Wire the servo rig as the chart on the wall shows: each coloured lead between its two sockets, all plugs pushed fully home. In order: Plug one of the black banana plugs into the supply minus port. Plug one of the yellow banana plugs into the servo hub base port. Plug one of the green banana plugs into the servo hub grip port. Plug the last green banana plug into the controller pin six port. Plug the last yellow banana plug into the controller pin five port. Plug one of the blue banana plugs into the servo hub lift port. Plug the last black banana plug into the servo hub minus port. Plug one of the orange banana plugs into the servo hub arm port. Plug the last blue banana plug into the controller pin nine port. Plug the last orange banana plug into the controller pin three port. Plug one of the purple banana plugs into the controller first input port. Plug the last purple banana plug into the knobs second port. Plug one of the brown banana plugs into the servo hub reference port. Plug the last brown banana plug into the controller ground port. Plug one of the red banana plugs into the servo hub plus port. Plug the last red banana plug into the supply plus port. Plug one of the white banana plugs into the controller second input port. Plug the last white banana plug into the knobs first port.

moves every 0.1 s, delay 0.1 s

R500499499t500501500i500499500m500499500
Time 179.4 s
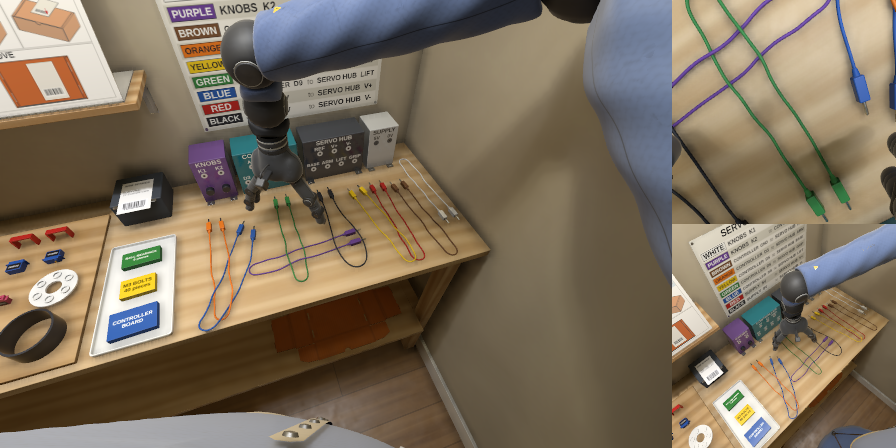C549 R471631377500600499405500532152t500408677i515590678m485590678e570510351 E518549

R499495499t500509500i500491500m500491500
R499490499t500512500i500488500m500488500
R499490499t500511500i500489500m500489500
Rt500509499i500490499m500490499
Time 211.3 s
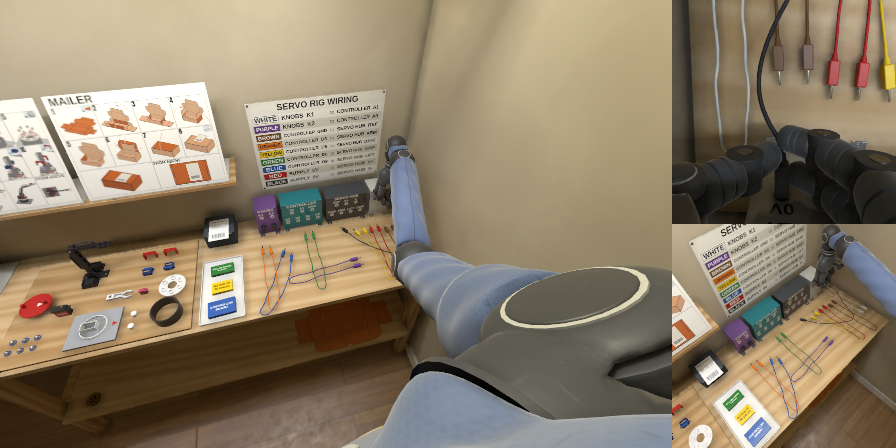C545 R557710495500600499403500475000t500487676i515504677m485513678e551650364 E466545

R499497499
R500497497t500527486i500481490m500477489
R500498497t500519490i500489493m500484492
Rt500504497i500504498m500497497
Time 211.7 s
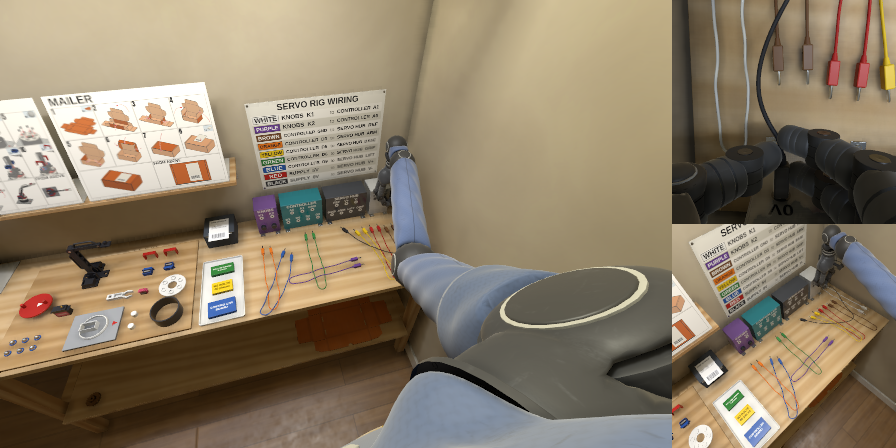C545 R557710494500600500403500475000t500487676i515504677m485513678e551651364 E466545

R499497498t500494501i500514501m500506500
Rt500492501i500514501m500507500
Rt500491501i500513501m500507500
Rt500495500i500506500m500504500
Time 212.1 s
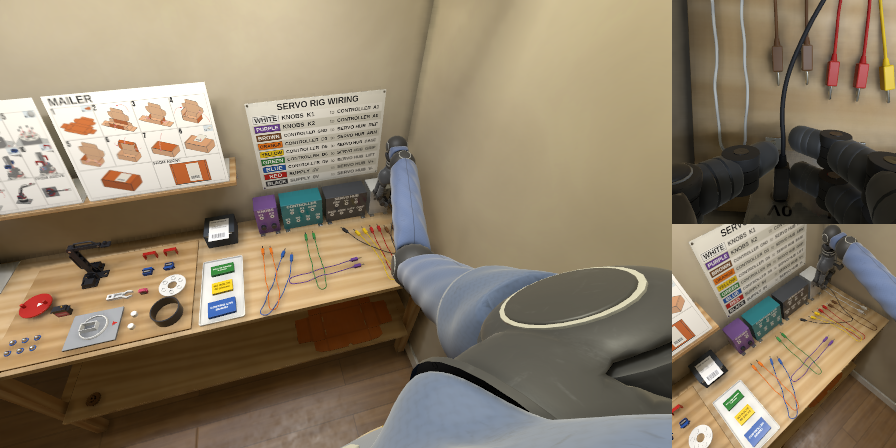C545 R557710494500600500403500475011t500483676i515515678m485517678e551652363 E466545

Rt500499500i500501500m500501500
hold
hold
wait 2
R500495497
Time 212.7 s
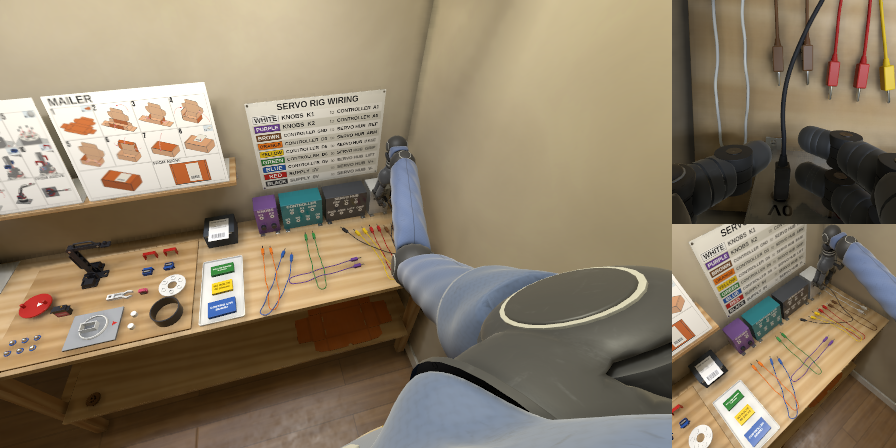C545 R557710494500600500403500475019t500479676i515520678m485520678e551651363 E466545

R501485493
R499476488500499500500
R485478482500494500500
R469485476500489500500e487513486
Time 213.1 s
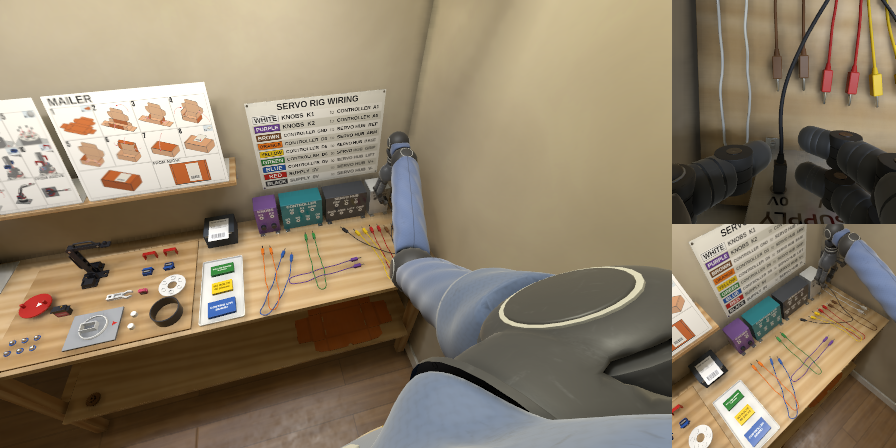C545 R556703491500600501404500473019t500479676i515520678m485520678e550653361 E466545

R459494472499486499500
R456502472499486499500
R460516478499488500500
R466527483499492500500
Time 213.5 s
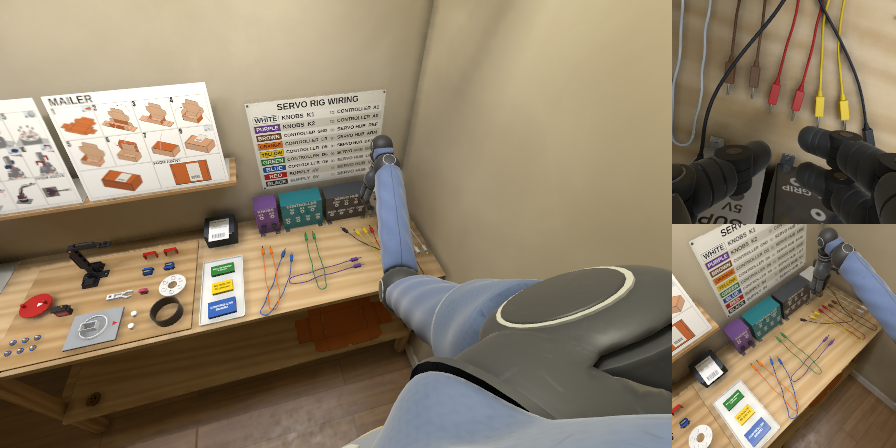C545 R539702480500600501411501454019t500479676i515520678m485520678e543661352 E466545

R477528489500496500500
R487522495
R495511497500500501500
hold
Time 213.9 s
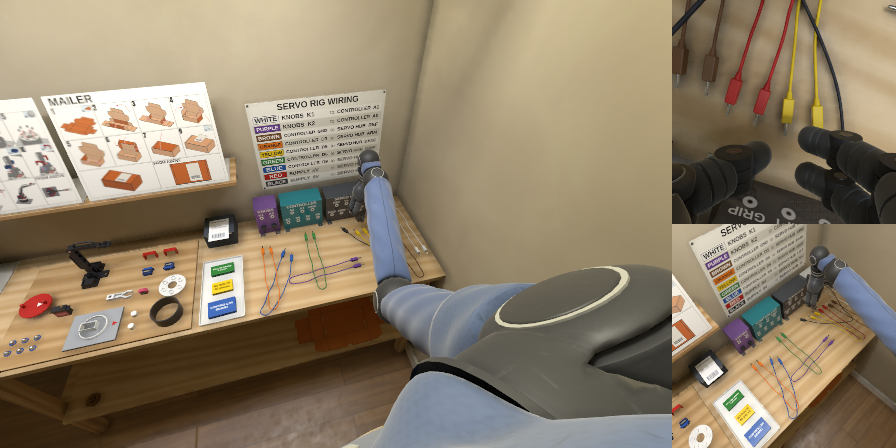C545 R531714476501600500414501450019t500479676i515520678m485520678e540665347 E466545

hold
hold
hold
R503506493500499500500t500501500m500499500
R506514487500498500500t500504499i500497499m500497499
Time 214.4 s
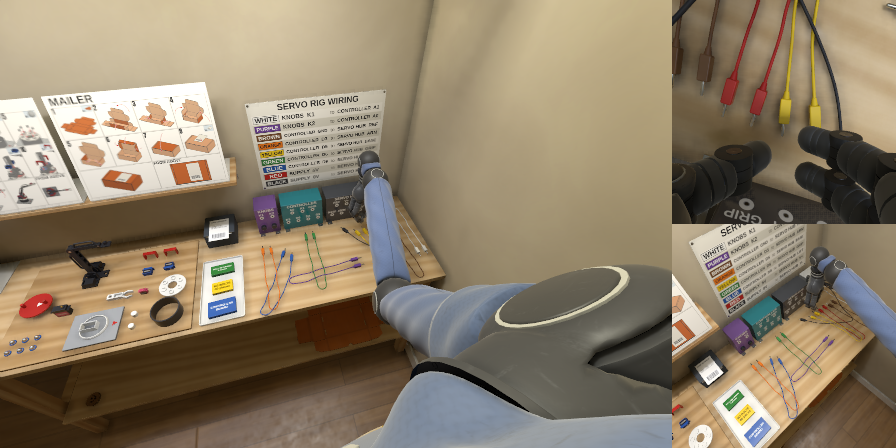C545 R530714476500600500414500450019t500479676i515520678m485520678e539665347 E466545

R505519487500498500500t500501500i500499500m500499500
R503519491t500503499i500497499m500497499
R502520494t500500501i500501500m500501500
R501519497t500503499i500498500m500498500
